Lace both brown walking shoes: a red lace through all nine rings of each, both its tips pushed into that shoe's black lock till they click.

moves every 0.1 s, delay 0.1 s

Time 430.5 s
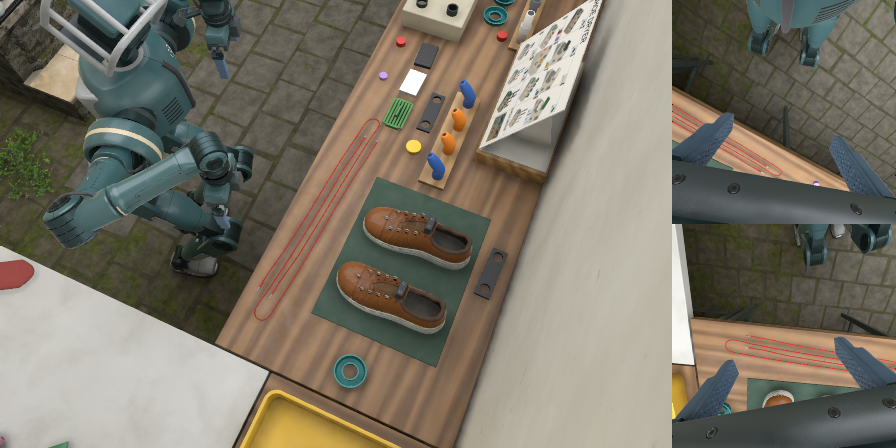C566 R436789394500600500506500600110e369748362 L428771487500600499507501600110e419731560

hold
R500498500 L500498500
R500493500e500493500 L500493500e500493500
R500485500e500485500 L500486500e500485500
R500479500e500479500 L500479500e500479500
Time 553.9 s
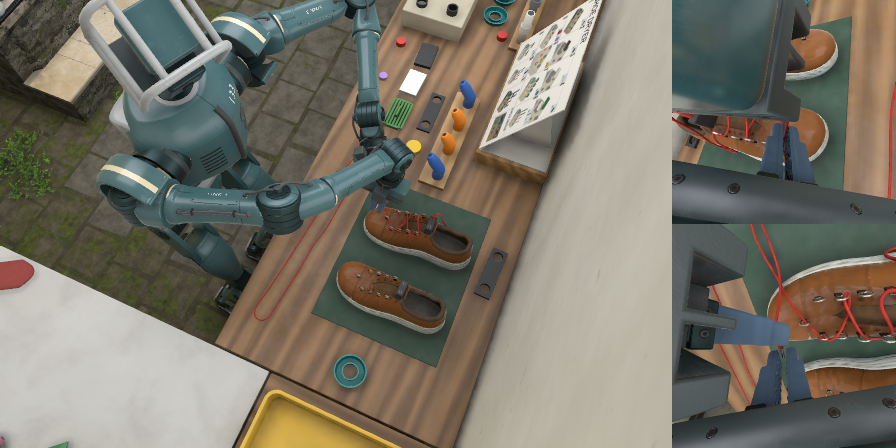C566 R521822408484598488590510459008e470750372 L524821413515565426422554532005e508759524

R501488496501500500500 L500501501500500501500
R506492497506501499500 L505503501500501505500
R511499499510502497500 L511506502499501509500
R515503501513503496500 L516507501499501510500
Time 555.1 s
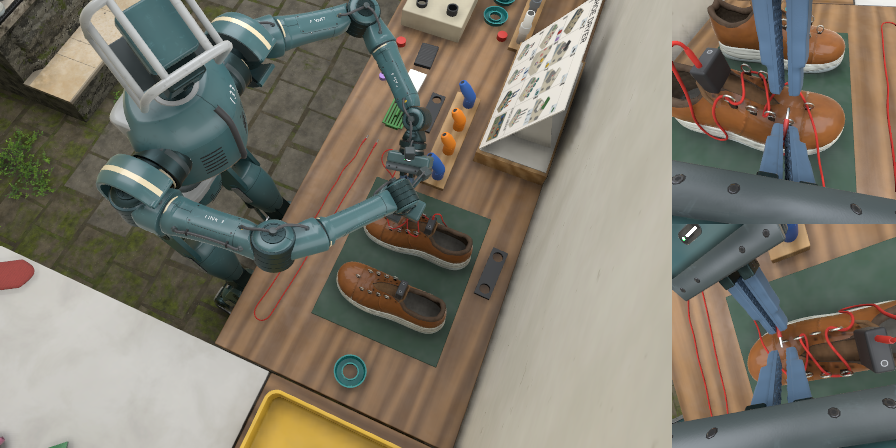C566 R536823408513594531591501458008e466756352 L539829416487563424409522534005e510769519

R498503500491494477500 L501503503
R498503500490493477500 L501503503
R497503500489493478500 L501502503
R497504500488493478500 L501502503
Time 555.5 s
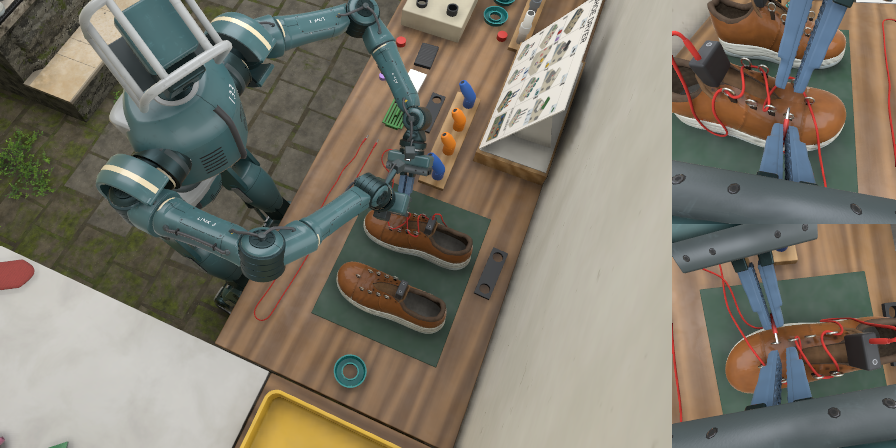C566 R534825408545587519587461471008e463747347 L540830417487563424409523534005e510769519

R497505500489493480500 L501503502
R497505501491495485500e501495504 L501505502
R498507500494497490500e502500504 L501507502
R498511500e502506502 L500511502
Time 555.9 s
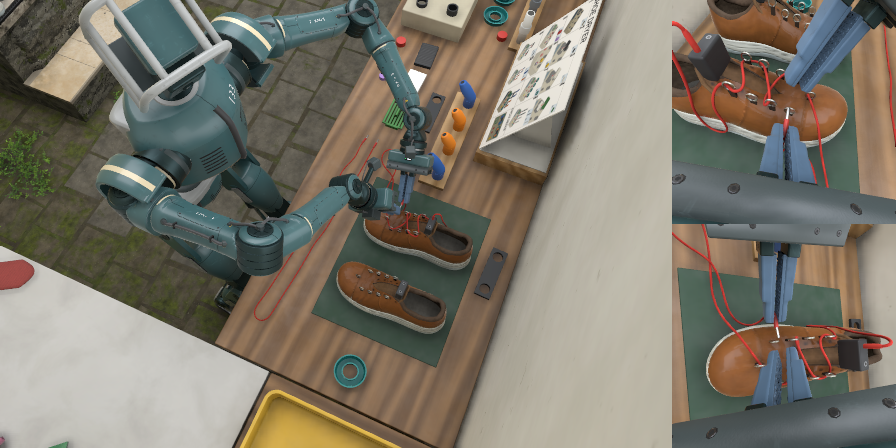C566 R533827409561578513579442482008e463744348 L540832418487564424409523534005e509770519

R498511500e502508501 L500511502
R499506500e501506500
R500502500 L501501500
hold
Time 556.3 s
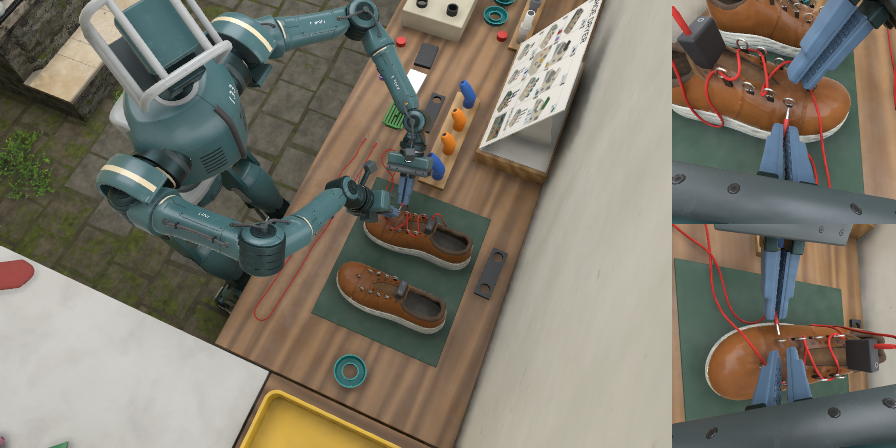C566 R533830409561578513579442482008e463747348 L540835418487564424409523534005e509772519

L500500500
R500501500500501503500 L500500499
R502502500502503509500 L499500498499500500500
R503503500504504514500 L499500496
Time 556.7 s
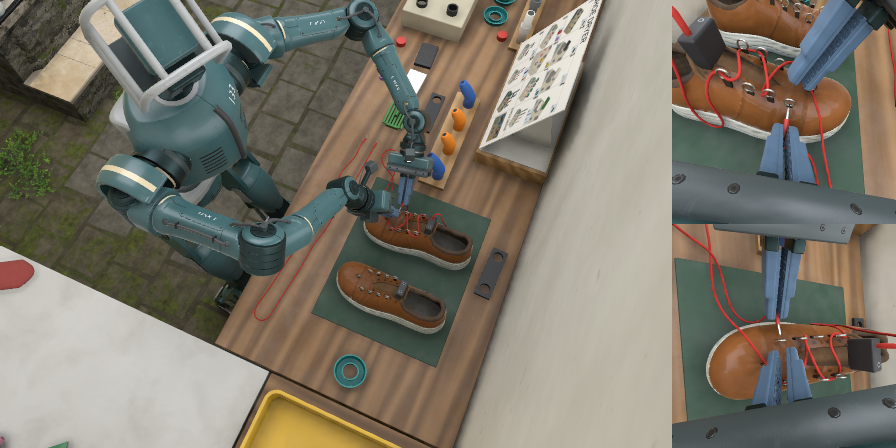C566 R533830409556582513582447480008e464746350 L540834418487563424409523534005e509772519

R503503500505505515500 L499500495499500501500
R503504501505504514500 L499500494
R502505501505504512500 L497499494
R502505500505503510500 L497498493
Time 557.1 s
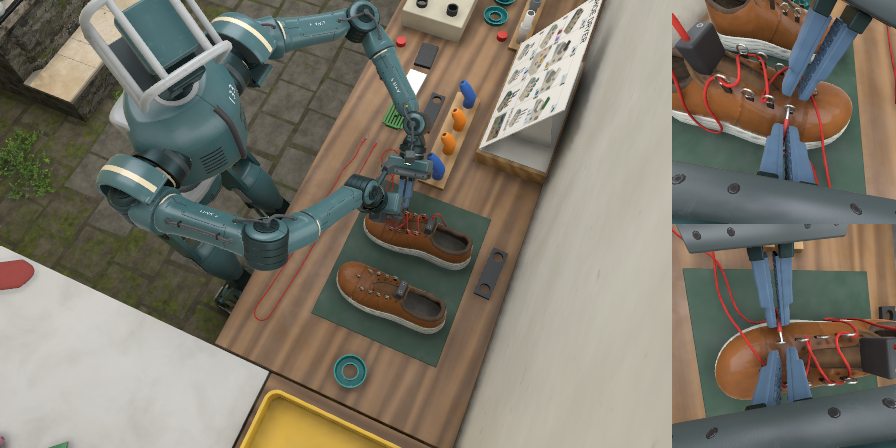C566 R534832409539591516590466471008e465749352 L539834416487562423409522534005e510773518

R502506501505503509500 L496497492
R502506500504502507500 L497498493
R501503500502501504500 L498499497
R500500500
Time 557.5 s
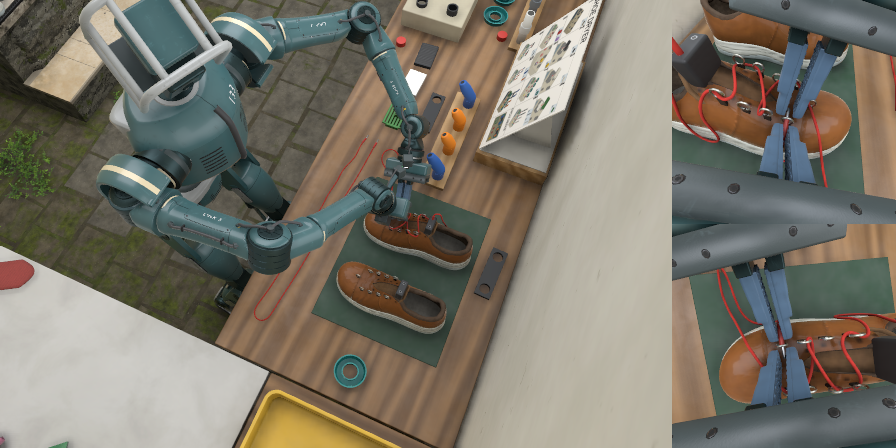C566 R535834409530593520592477467008e466754352 L538834413487562423409522534005e510772516

hold
hold
L500500500
R500500500500500500492
hold
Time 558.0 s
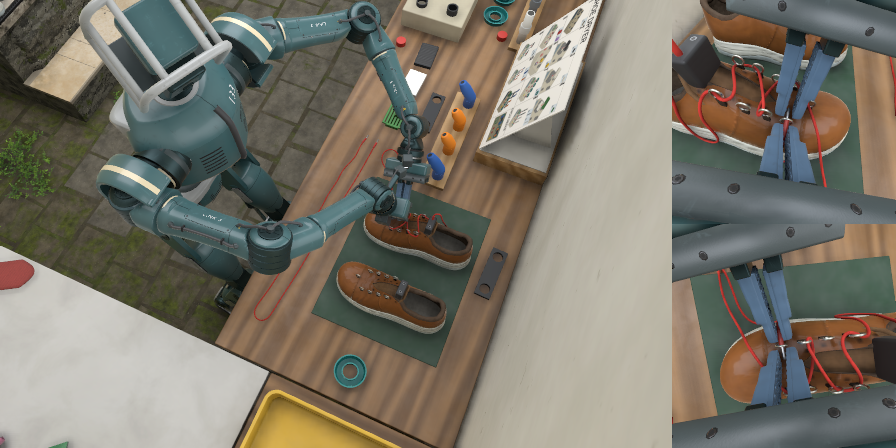C566 R535834409530593520592477467003e466754352 L538834413487562423409522534005e510772516

hold
hold
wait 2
L500500500500500500510
L500500500500500500504
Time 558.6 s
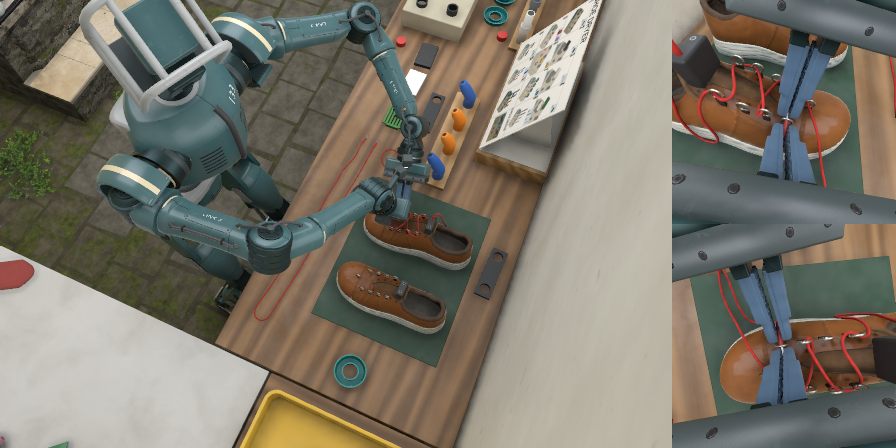C566 R535834409530593520592477467002e466754352 L538834413487562423409522534008e510772516

R499499498499500500500
R497497494498501501500
R495495490496501501500
R494494488495501502500
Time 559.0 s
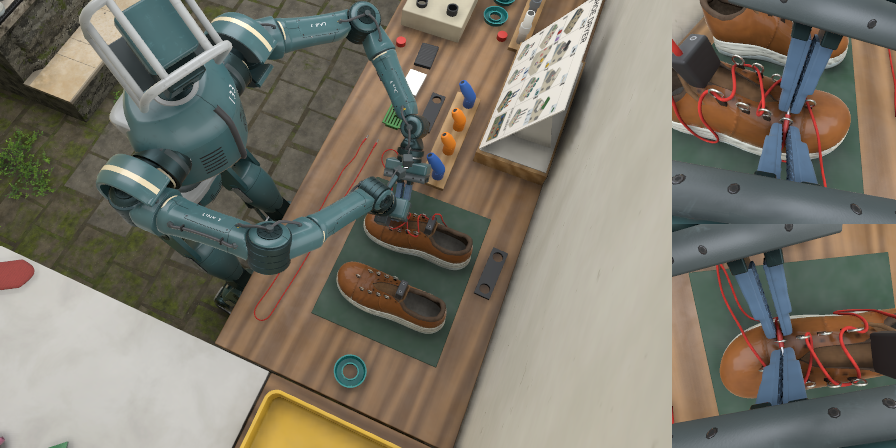C566 R533833406529594516592477467002e465752351 L538833413487562423409522534007e510772516

R495492488496501502500
R494492489497501501500
R494491491499500500500e495487493 L501497502
R494490491503499499500 L501491506
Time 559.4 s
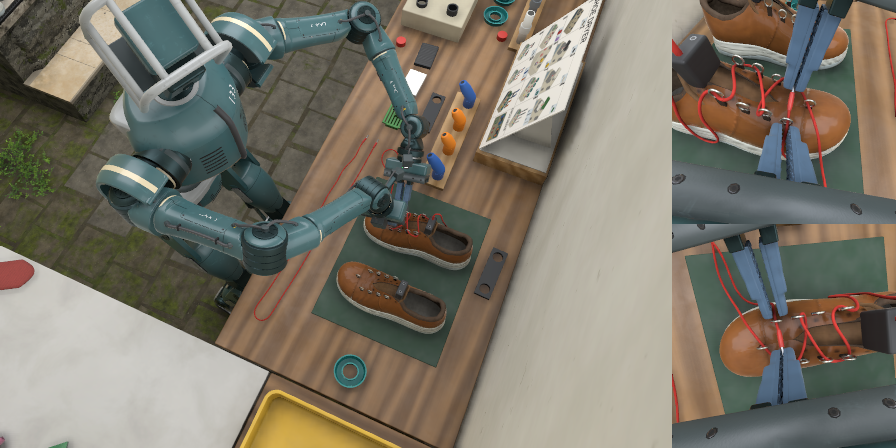C566 R531829402528595512592477467002e464747349 L538833413487562423409522534007e510772517

R495491491505499499500 L499486506500500500505
R496494494505499498500 L495483500
R498497497504499499500 L491482490
R499498499 L488485478
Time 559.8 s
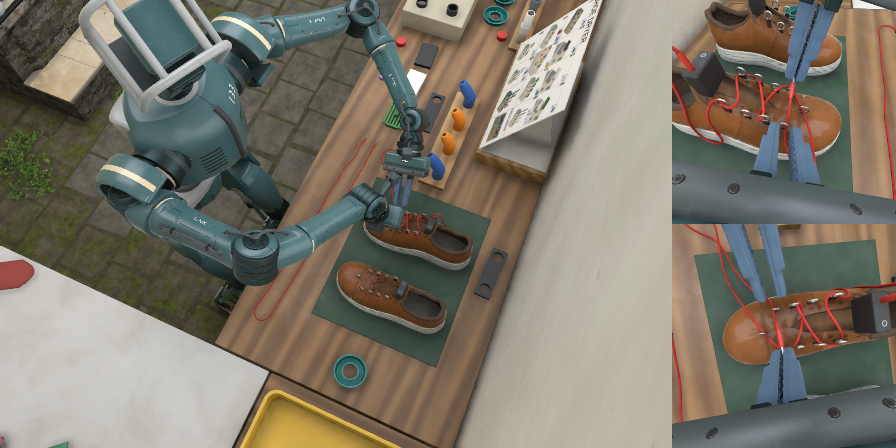C566 R529827399530593519592477467002e461746343 L535825412487562423409522534012e510768519

L488489474
L493494484
hold
L500500500
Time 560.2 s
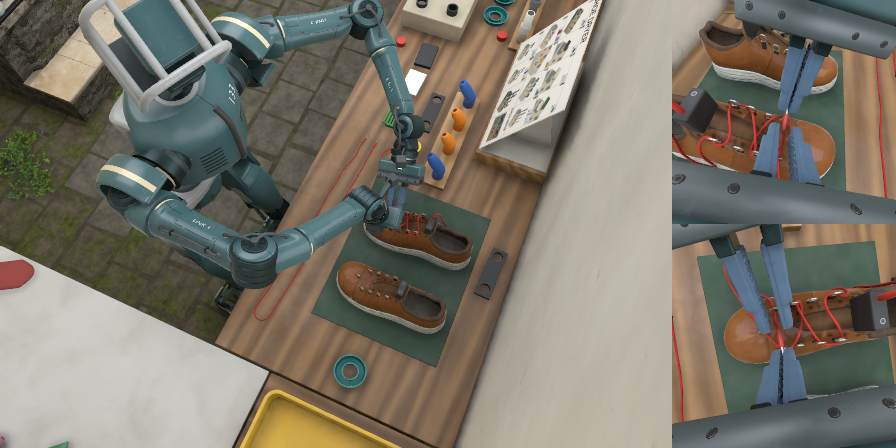C566 R529826399530593519592478467002e460746343 L533823406486563423409522534012e512766515

L500500500
L500501499499500500500
L499503497497500500500
L499505494497500500500
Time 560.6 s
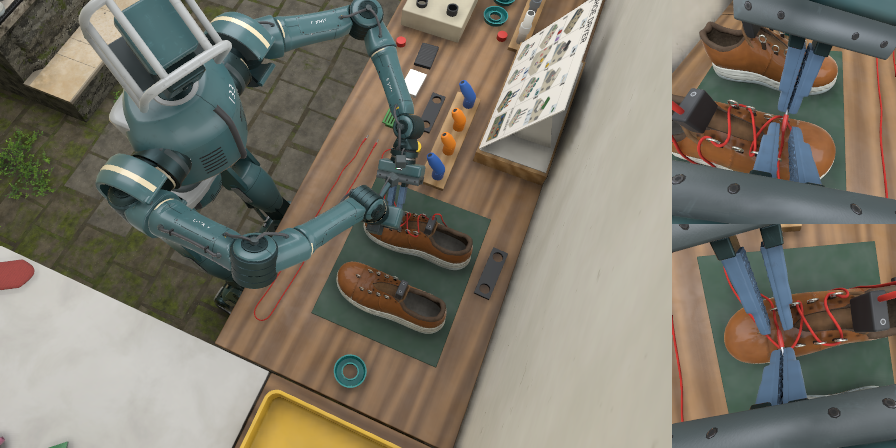C566 R529826399530593519592478467002e460746343 L533824405486560422409523533012e512767515

L499506493
L499504494
L499503497
hold
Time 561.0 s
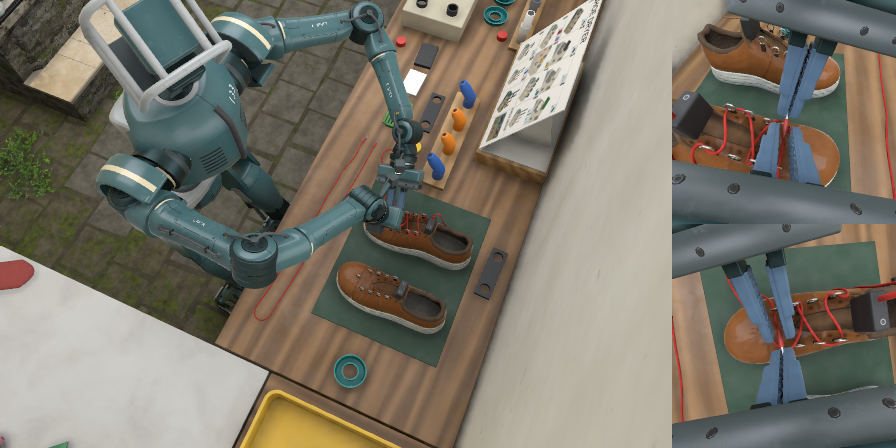C566 R529826399530593519592478467002e460746343 L532826403486560421409523533012e512769513

L500500500
L500500500500500500488
hold
L500500500
